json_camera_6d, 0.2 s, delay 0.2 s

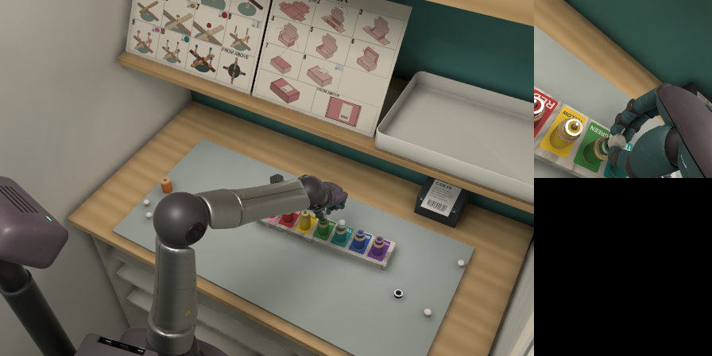R 147 91 1511, 5 67 74, 50 -66 57, 10, tips 15 35 124, 24 59 125, 6 60 125, -10 42 56, -22 42 51. Base. Camera 1277, -4 -69 -72
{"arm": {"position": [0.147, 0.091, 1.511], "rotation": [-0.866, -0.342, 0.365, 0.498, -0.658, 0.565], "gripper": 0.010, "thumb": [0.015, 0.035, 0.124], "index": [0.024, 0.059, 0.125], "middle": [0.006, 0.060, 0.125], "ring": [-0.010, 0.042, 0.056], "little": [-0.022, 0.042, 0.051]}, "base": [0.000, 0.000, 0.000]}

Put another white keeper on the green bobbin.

{"arm": {"position": [0.148, 0.099, 1.519], "rotation": [-0.866, -0.345, 0.361, 0.498, -0.660, 0.563], "gripper": 0.000, "thumb": [0.016, 0.047, 0.120], "index": [0.022, 0.053, 0.123], "middle": [0.006, 0.054, 0.122], "ring": [-0.010, 0.042, 0.057], "little": [-0.022, 0.042, 0.051]}, "base": [0.000, 0.000, 0.000]}
